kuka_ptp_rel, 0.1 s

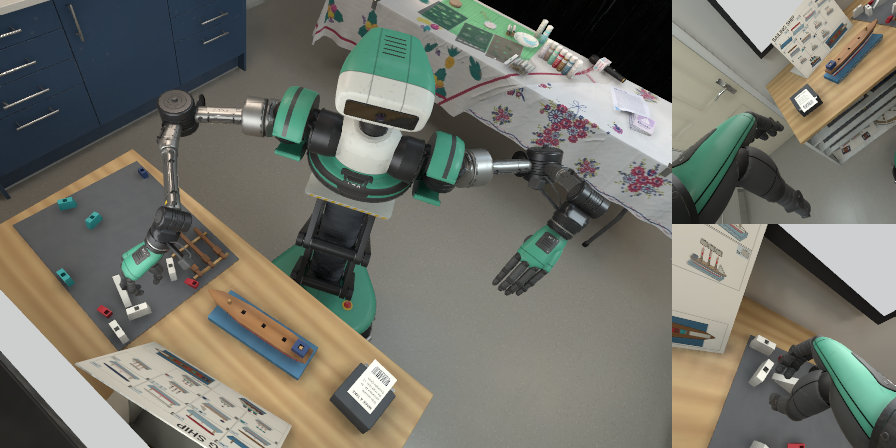R joints 79 80 -77 109 50 -74 75, 516 -423 127, 0 1 -100, 78 -63 0, 27, tips 15 26 125, 24 68 126, 6 68 125, -10 40 66, -21 39 59. L joints 92 118 -50 120 124 -84 -18, 297 412 364, 0 0 -100, -87 49 0, 96, tips 15 12 123, 21 -106 124, 4 -106 125, -13 -107 122, -28 -104 102. Torso joints 244. Base. Camera 894 -8 1146, -59 -1 -81, -25 95 17

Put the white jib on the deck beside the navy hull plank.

R: PTP_REL {A1 -0.81, A2 1.39, A3 0.18, A4 -1.96, A5 0.27, A6 2.06, A7 -1.45}
R: GRIP(27.0)
